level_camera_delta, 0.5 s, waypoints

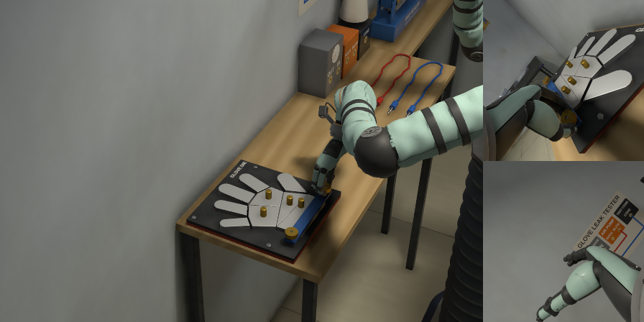R 293 614 1604, -90 -17 -41, -42 5 91, 81, tips 13 -10 103, 18 89 104, 3 89 105. L 166 1049 1290, 0 100 -1, 55 1 83, 20, tips 13 -22 104, 21 -55 105, 6 -55 105. Base. Camera 1096, -1 60 80, 100 2 0

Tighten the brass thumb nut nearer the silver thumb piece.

R500500500 L500500500501499500503t500502500i500498500m499498500 B500500500
